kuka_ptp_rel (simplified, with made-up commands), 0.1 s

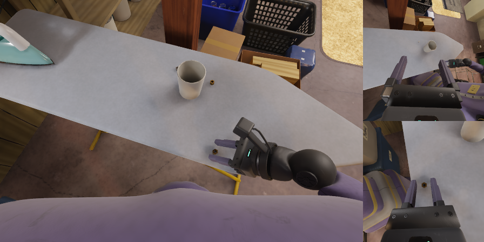R joints -23 51 -12 137 -121 40 -38, 236 -85 685, 33 70 -63, 90 -43 0, 29. L joints 48 68 0 118 -76 81 13, 378 197 965, 48 -63 -61, -56 -76 34, 68. Torso joints 202. Camera 135 0 1097, 39 0 -92, -1 -100 0

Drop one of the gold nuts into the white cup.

R: PTP_REL {A1 0.28, A2 -0.30, A3 -0.52, A4 -0.58, A5 -0.06, A6 -0.20, A7 -0.44}
